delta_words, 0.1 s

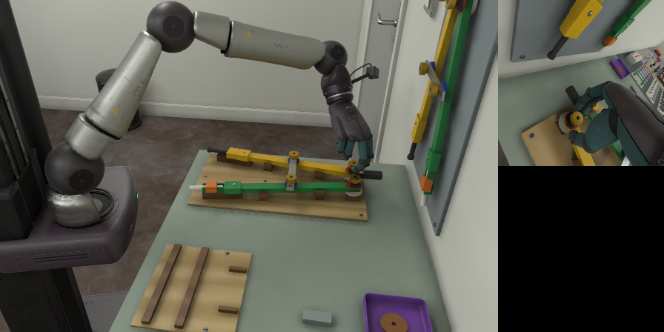R 233 528 836, 0 100 0, 37 0 -93, 34, tips 14 22 124, 24 71 125, 6 72 125, -10 40 58, -22 39 53. Base. Camera 593, 0 54 84, 100 1 0

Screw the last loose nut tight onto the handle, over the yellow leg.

R right 2 up 3 near 2 ccw 36 open 1t501500500i499501501m500501500r500500504l501500503
